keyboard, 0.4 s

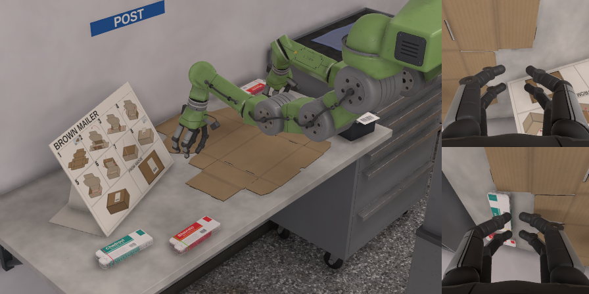R 197 1073 2147, -3 90 43, -67 29 -68, 12, tips 18 -14 147, 18 14 147, -18 14 147, -18 -14 147. L -101 1074 1787, -20 98 -2, -61 -14 -78, 34, tips 18 25 147, 18 -25 147, -18 -25 147, -18 25 147. Base. Camera 1161, 0 51 86, 100 0 0

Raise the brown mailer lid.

R> f26 w1 L> f25 w1
